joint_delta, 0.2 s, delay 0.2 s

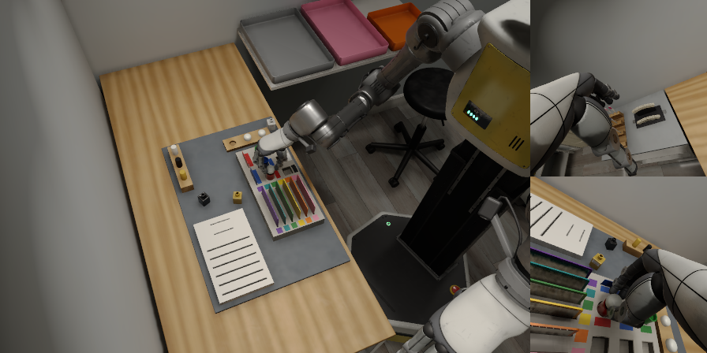R joints -12 25 -8 123 -3 -77 49, 451 -411 93, 4 2 -100, 85 -52 2, 19, tips 15 30 134, 26 65 136, 7 66 135, -11 47 60. L joints 72 58 -36 117 66 -103 62, 648 223 557, 0 0 -100, -100 0 0, 104, tips 9 10 133, 25 -112 135, 7 -113 135, -11 -113 131. Torso joints 867. Base. Camera 920 198 1156, -34 -46 -82, -81 59 0

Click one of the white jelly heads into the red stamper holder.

R499498499494498507500485t501514497i499492497m500496499r500499500 B500500500
